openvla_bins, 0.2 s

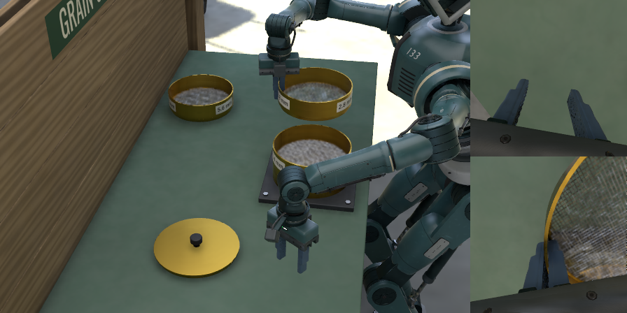R 124 -177 2006, 3 83 56, 100 -3 -1, 3. L 125 229 1558, 3 82 57, -68 -40 61, 52. Base. Camera 1156, -2 -83 -56

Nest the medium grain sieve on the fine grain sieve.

131 143 103 128 153 143 0 128 128 128 128 128 128 120 128 128 128
